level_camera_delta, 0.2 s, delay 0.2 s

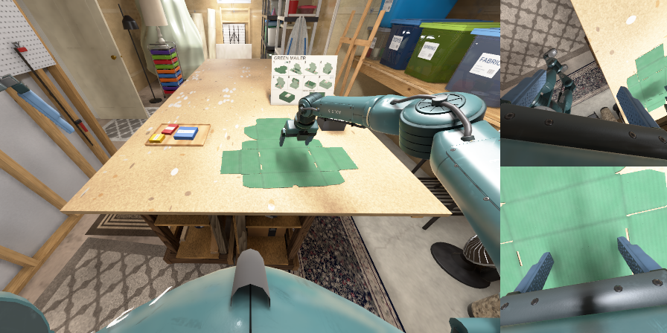R 187 406 585, -1 93 37, 100 -1 6, 100. L -366 162 220, 20 97 13, 64 -23 74, 110. Base. Head 0 43. Camera 471, 0 68 73, 100 0 0

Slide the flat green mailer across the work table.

R500500500 L523590528493455478500 B500500500
